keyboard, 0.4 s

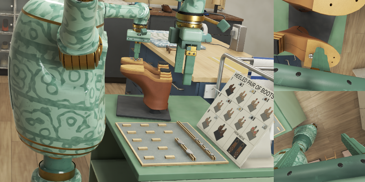R 143 270 1117, 0 100 0, 8 0 -100, 110. L 44 454 2149, -1 100 0, -100 -1 -1, 0. Base. Camera 702, 3 28 96, 99 -10 0

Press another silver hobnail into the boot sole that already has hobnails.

L> a1 f13
